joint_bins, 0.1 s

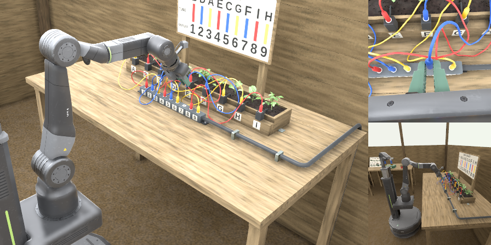R joints 4 17 74 3 52 -8, 628 -94 157, 61 0 -79, 4 -100 4, 11. Torso joints 187. Base. Camera -504 -1163 866, 63 59 -50, 70 -71 4

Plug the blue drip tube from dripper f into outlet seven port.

126 129 138 128 111 132 0 128 128 128 128
